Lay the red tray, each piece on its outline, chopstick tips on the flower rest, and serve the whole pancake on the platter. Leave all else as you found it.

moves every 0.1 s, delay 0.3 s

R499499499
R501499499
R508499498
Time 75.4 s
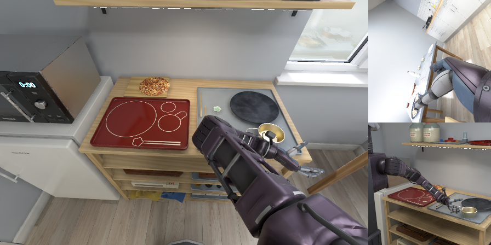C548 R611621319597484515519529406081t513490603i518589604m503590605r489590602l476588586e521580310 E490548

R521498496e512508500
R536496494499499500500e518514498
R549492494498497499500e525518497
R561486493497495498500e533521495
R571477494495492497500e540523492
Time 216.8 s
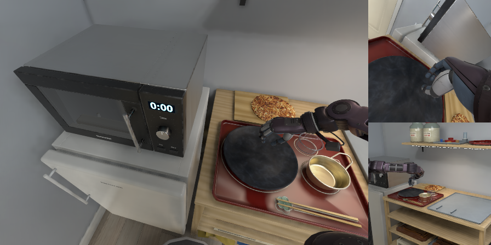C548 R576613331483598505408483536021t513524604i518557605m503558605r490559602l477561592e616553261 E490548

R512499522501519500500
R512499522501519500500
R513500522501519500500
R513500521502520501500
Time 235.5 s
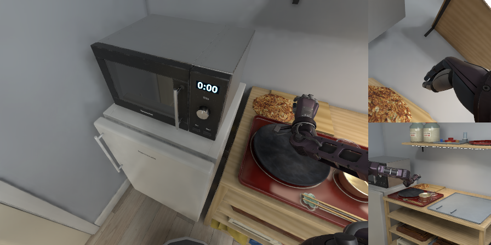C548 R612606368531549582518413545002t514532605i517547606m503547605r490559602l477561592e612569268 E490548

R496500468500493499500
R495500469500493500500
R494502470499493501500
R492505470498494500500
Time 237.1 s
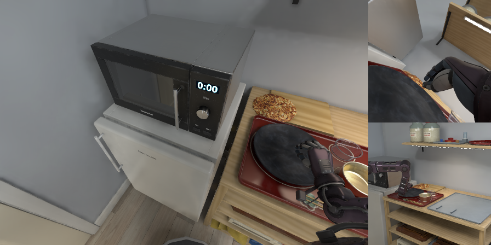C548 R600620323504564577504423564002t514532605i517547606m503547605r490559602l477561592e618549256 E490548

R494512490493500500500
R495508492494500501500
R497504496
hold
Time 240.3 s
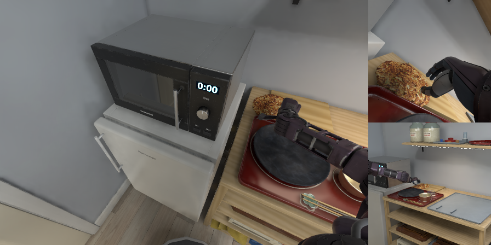C548 R608621378532581549545441567026t512521605i517559606m503559605r490559602l477561592e605577277 E490548

hold
R500500499
hold
hold
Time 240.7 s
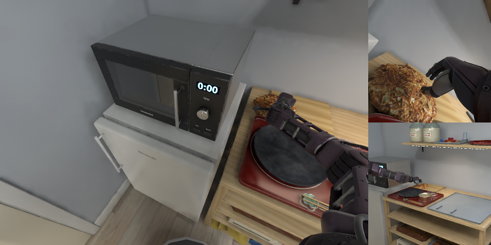C548 R610623386536581546550441564026t512521605i517559606m503559605r490559602l477561592e596583286 E490548

hold
hold
R500499498
hold
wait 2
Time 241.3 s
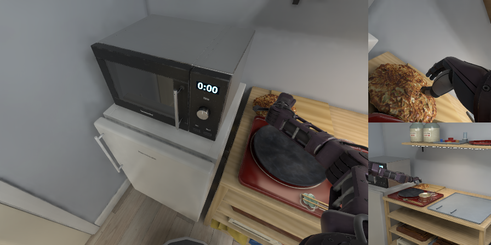C548 R610623386536581546550441564026t512521605i517559606m503559605r490559602l477561592e596583286 E490548

R499508499
R499516499e495505503
R499519499
R499516500
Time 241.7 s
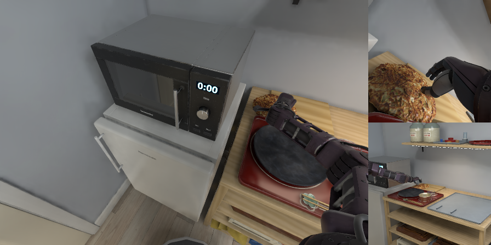C548 R610623386536581546550441564026t512521605i517559606m503559605r490559602l477561592e596583286 E490548

R498510499
R499504500t500498500
R500501504t500496500
R502501509t500495500
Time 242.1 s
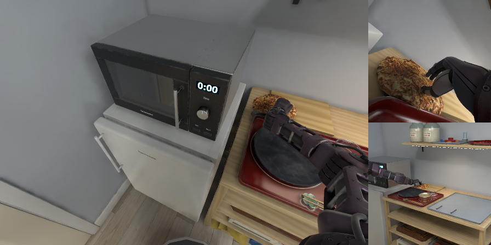C548 R610630386536581546550441564023t512523604i517559606m503559605r490559602l477561592e594585287 E490548

R502501511501500500500t500494501
R502501512501500499500t501494501
R502502512501500499500
R502502512501500499500t503495501
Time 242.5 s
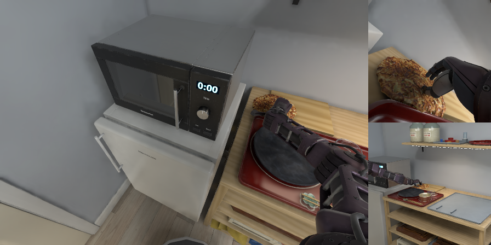C548 R611630388536581546550441564024t511522604i517559606m503559605r490559602l477561592e592586289 E490548

R502502513
R502503513501500499500t504496501
R502503513t504496501
R502503512501500499500t505496501
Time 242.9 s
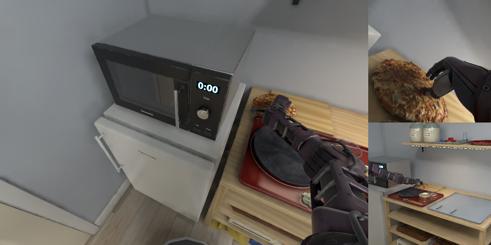C548 R612630393537580547549440563026t510520604i517559606m503559605r490559602l477561592e588587293 E490548

R501503509
R499503504501500500500t506497501
hold
hold
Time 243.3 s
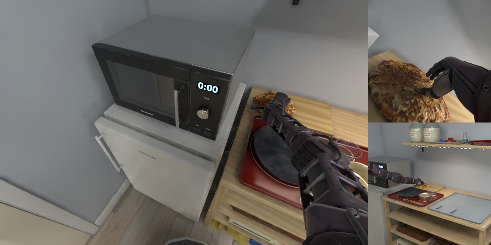C548 R613630397538579548549439563027t511519604i517559606m503559605r490559602l477561592e581587299 E490548

hold
R496493499499500501500
R493484497497500503500
R489480491495500504500
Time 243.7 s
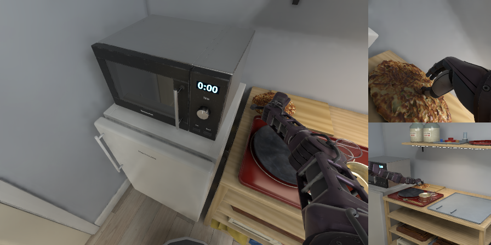C548 R613630397538579548549439562026t513520604i517559606m503559605r490559602l477561592e581587298 E490548

R484483485494500505500t499501500
R479491480493500505500t497503500
R478498479492500505500e516492489
R481501482494500505500t498502500
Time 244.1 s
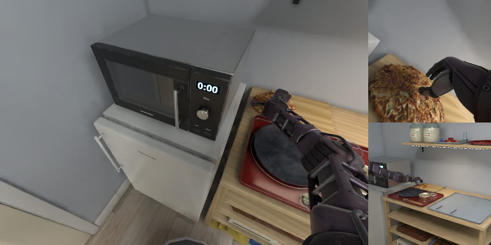C548 R609625394534583544551444565030t516517605i517559606m503559605r490559602l477561592e587584295 E490548

R485501486495500504500
R491500492
hold
hold
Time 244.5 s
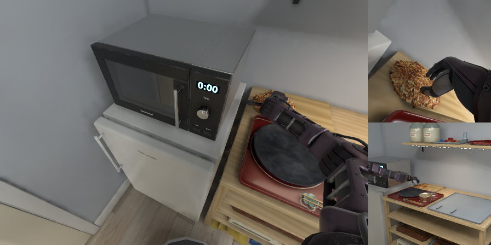C548 R601624387528589536555454570027t513520605i517559606m503559605r490559602l477561592e594581290 E490548

hold
B504497500
B514490500
B526482500
B534477501
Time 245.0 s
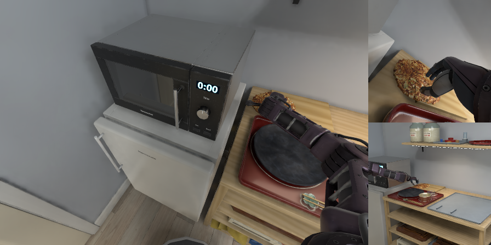C548 R600624386527590534555456571027t513520605i517559606m503559605r490559602l477561592e594581290 E490548

B534477501
B524483500
hold
hold
